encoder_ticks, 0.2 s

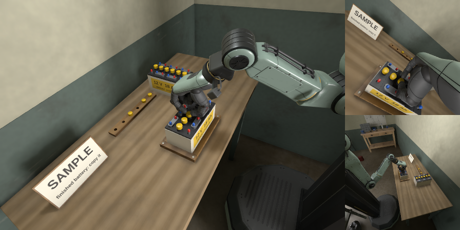R joints -33 -6 128 -19 -91 28, 458 184 105, 0 1 -100, 100 -2 -1, 4, tips 22 38 129, 24 69 131, 8 53 76, -13 52 68. Torso joints 677. Base. Camera 239 571 539, 42 -58 -70, -85 -52 -9
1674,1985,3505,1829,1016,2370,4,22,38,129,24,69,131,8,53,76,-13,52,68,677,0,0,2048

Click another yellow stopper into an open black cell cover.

1671,1984,3504,1825,1016,2371,4,22,37,128,24,69,130,8,54,77,-13,52,68,677,0,0,2048
